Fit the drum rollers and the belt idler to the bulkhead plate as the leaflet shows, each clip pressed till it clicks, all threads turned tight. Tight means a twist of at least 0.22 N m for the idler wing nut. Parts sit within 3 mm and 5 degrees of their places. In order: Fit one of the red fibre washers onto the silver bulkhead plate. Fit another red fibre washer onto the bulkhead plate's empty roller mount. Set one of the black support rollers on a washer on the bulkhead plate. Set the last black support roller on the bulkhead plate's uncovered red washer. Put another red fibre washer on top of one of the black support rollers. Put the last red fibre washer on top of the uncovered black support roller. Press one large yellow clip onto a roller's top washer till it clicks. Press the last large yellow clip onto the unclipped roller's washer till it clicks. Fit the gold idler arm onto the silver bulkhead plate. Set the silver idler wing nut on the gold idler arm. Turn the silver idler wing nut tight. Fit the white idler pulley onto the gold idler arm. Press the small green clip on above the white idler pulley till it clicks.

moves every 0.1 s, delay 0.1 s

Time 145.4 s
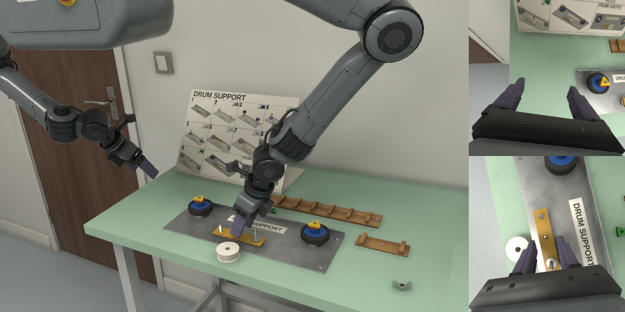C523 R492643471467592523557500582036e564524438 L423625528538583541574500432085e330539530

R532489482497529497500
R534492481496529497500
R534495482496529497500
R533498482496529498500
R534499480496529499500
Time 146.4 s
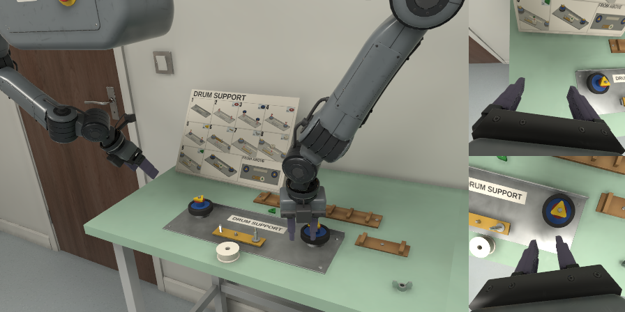C523 R527638452502597524600500492036e567508412 L423625528538583541574500432085e330539530

R532501479496529502500
R532501479496529502500
R532502479496529502500
R531503479496529503500
R531503479496529503500
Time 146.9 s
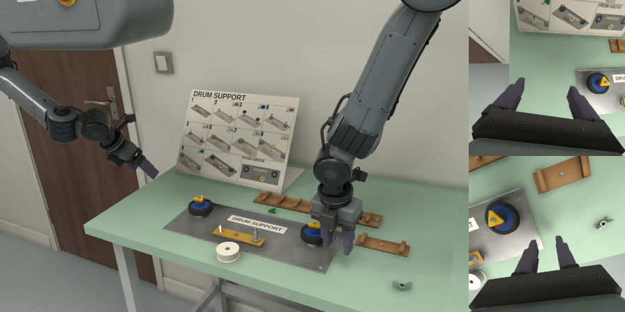C523 R547639438509599512577501436036e567502407 L423625528538583541574500432085e330539530

R531503480497529503500
R531503480497529504500
R531504480498529505500
R530504480498529504500
R528504480498527504500
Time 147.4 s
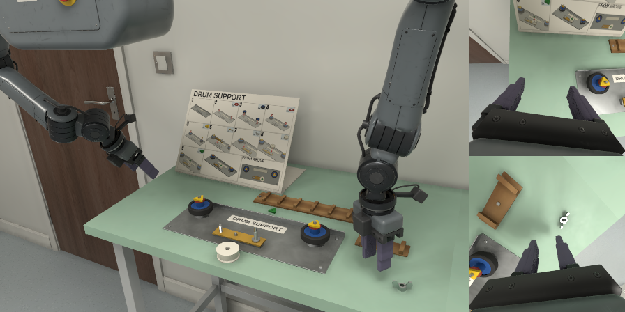C523 R564641427505600502531501405036e567498405 L423625528538583541574500432085e330539530

R523504485499522504500
R518503488500517503500
R510501494500510501500
hold
hold
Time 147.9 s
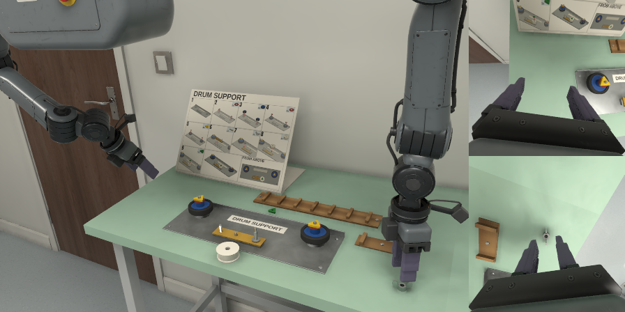C523 R574642421500600500499500400036e567499405 L423625528538583541574500432085e330539530

hold
R500506500500507500500e502505508
R500512501500514500500e501510509
R501515503500513500500e500514509
R499517499500509500500
R500516500500505500500
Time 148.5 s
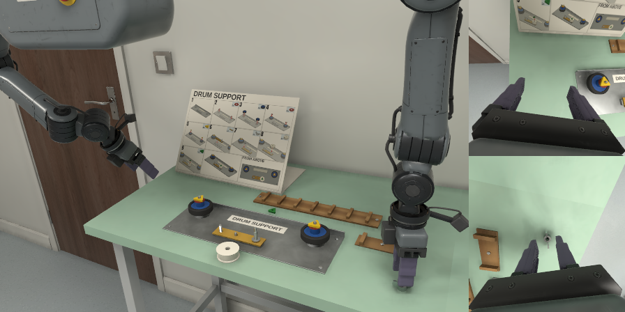C523 R574646421500600500486500401036e567502408 L423625528538583541574500432085e330539530

R500513500
R500507501
R500502500
hold
R500500500
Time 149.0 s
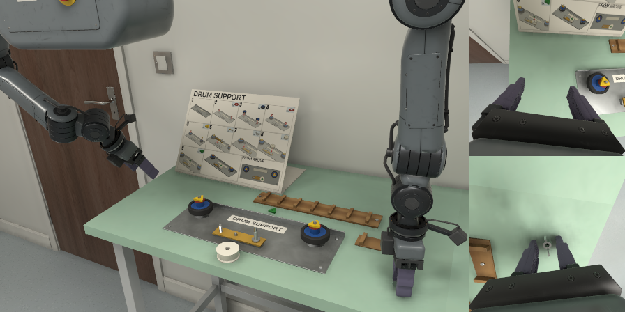C523 R574652421500600500480500402036e567508411 L423625528538583541574500432085e330539530

R500500500500500500473
hold
hold
hold
hold
hold
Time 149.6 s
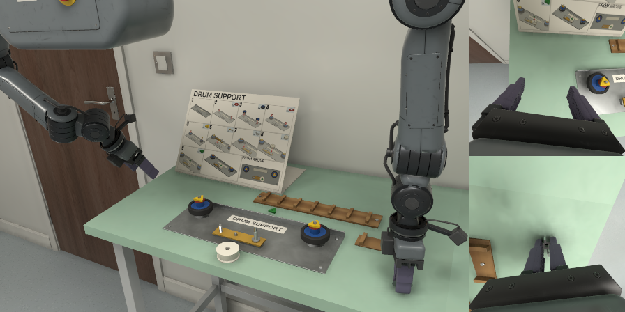C523 R574652421500600500480500402016e567508411 L423625528538583541574500432085e330539530

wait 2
R492490505500496500500
R482481511500491500500
R472479517500485500500
R463482522500482500500
R458486526500480500500
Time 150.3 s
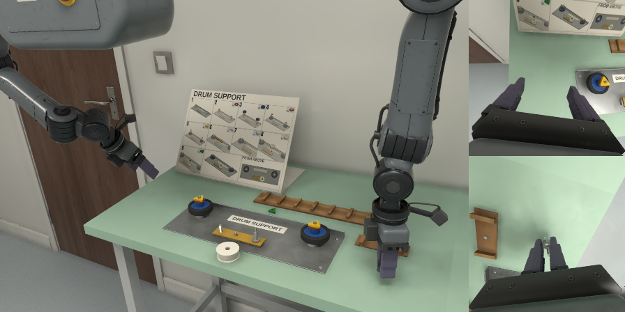C523 R564645427500600500496500400016e567502408 L423625528538583541574500432085e330539530

R457489527500480500500
R456491527500480500500
R456492526500481501500
R456494526500481501500e502512517
R457495526500480500500e502515522
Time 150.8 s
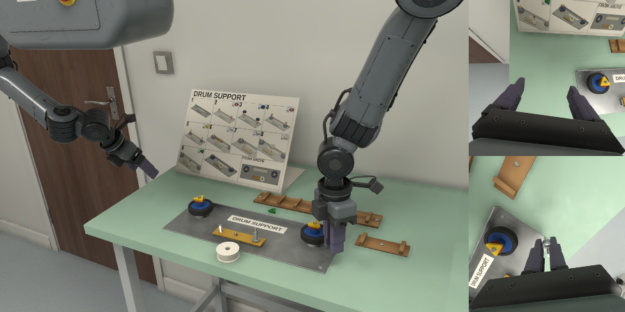C523 R540639441500600500534500406016e568503410 L423625528538583541574500432085e330539530

R457495527500480500500
R456496526500480500500
R456497526500481500500
R456498527500481500500
R456499527500480500500
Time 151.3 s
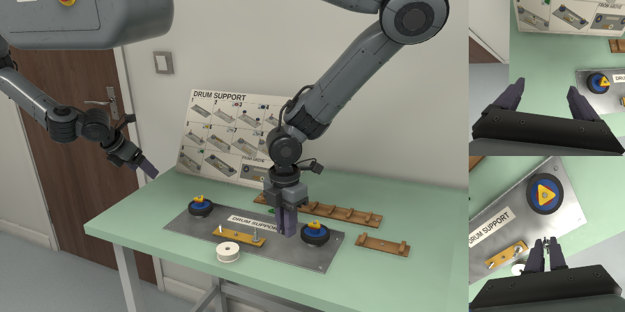C523 R516637456500600500566500425016e567514424 L423625528538583541574500432085e330539530

R456500526500480500500e487527543
R456501526500481500500e483527547
R457502527500481500500
R458504526499481500500
R460506524499481500500
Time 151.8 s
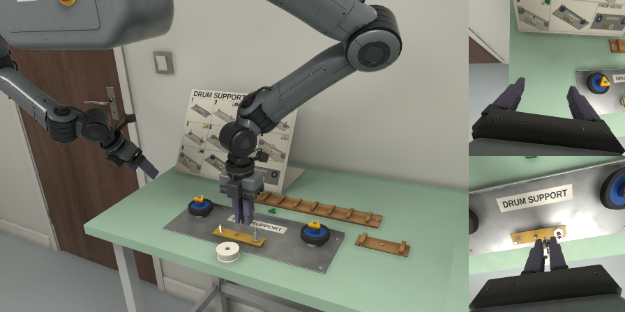C523 R492637471500600501589500455016e559529447 L423625528538583541574500432085e330539530

R467507520500485500500
R476507514500490500500
R487504507500495500500
hold
hold
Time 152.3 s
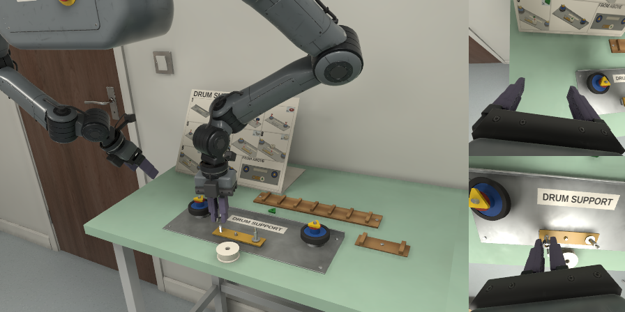C523 R478640479500600500597500475016e547539463 L423625528538583541574500432085e330539530

hold
R500505500
R500510499
R500511499
R500510500
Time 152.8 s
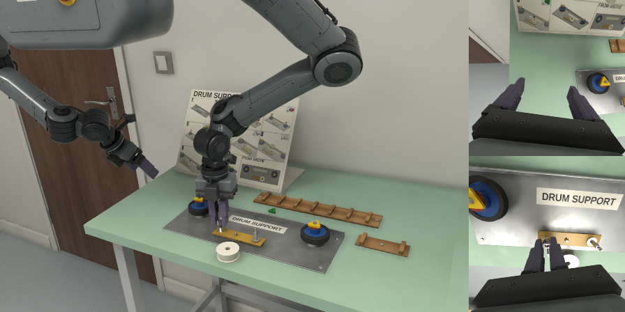C523 R479643478500600500597500474016e547539463 L423625528538583541574500432085e330539530

R500511500
R501511500
hold
R501502500
hold
hold
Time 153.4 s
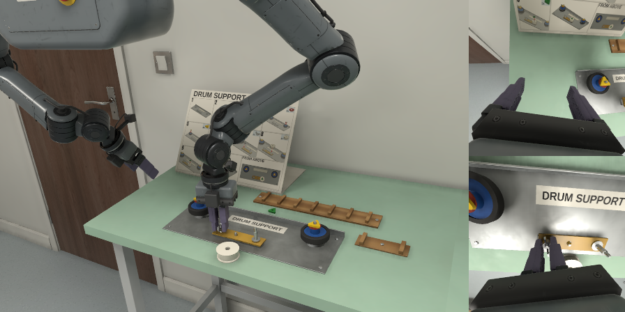C523 R478647479500600500597500474016e545541462 L423625528538583541574500432085e330539530

R501502500500521500500
R501502500500543500500
R501502500501551500500
R501502500501552500500e498510474
R501502500500553500500
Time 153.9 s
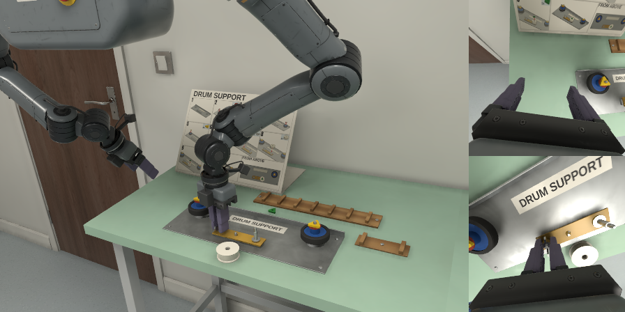C523 R478647479500600501565500424016e545544454 L423625528538583541574500432085e330539530

R501502500500553500500
R502502500500552500500
R502502500500552500500
R502502499500552500500
R502502499500553500500e490508475
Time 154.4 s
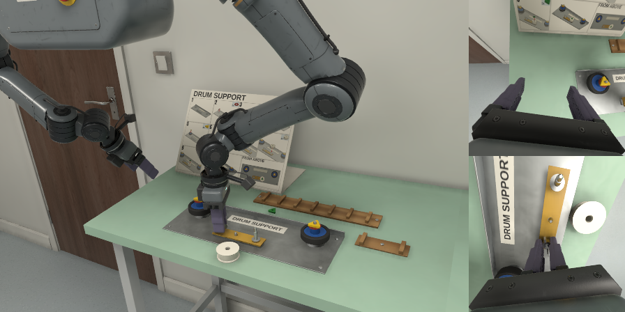C523 R478647479500600500473500404016e541550440 L423625528538583541574500432085e330539530

R502502499500553500500
R502502499500549499500
R502502499500530499500
R502502499500511500500
hold
